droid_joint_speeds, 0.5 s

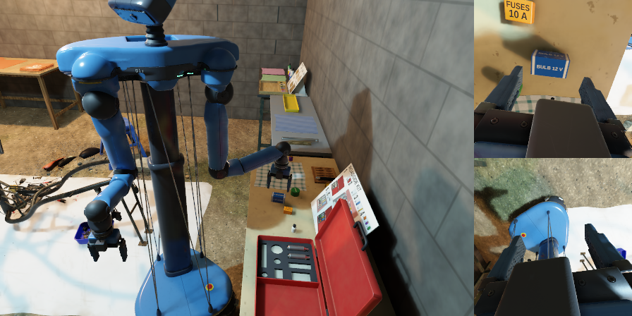R joints 18 -21 127 0 -106 2, 299 -285 95, 0 0 -100, -34 -94 0, 94. L joints 86 -6 114 1 -108 -122, 111 523 88, 0 0 -100, -60 -80 0, 90. Torso joints 801. Base. Camera 1156 -131 980, -80 32 -51, 36 93 2

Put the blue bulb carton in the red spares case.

[0.00, 0.00, 0.00, 0.00, 0.00, 0.00, 0.00, -0.03, 0.01, -0.25, -0.01, 0.24, 0.10, 0.04, 0.000, 0.001, 0.001, 0.001]
